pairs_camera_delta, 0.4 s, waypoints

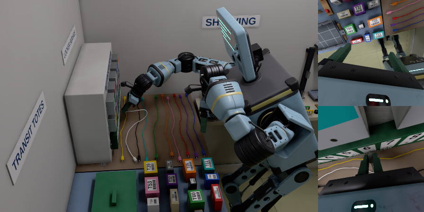R -198 24 1772, -56 72 40, -6 -52 85, 14. L 194 60 1256, 1 84 54, 41 -49 77, 110. Base. Camera 1056, -1 -85 -53

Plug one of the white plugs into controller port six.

R: position x=-8 y=-1 z=-1 rotation rx=+0.0 ry=-0.2 rz=+0.4 grip=-14 | L: position x=-1 y=+0 z=+0 rotation rx=-0.1 ry=-0.8 rz=-0.4 | base forward=+0 left=+0 turn_left=+0.0
